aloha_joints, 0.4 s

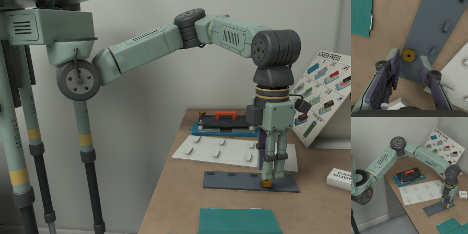R joints -45 110 96 100 71 81 -85, 736 -43 54, 0 0 -100, -55 83 0, 33. Torso joints 605. Base. Camera 762 -627 339, -36 89 -29, 93 36 -4
[-0.793, 1.921, 1.673, 1.742, 1.240, 1.421, -1.489, 0.28, 0.605, 0.000, 0.000, 0.000]

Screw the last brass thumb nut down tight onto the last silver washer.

[-0.789, 1.894, 1.700, 1.750, 1.265, 1.392, -1.496, 0.28, 0.605, 0.000, 0.000, 0.000]
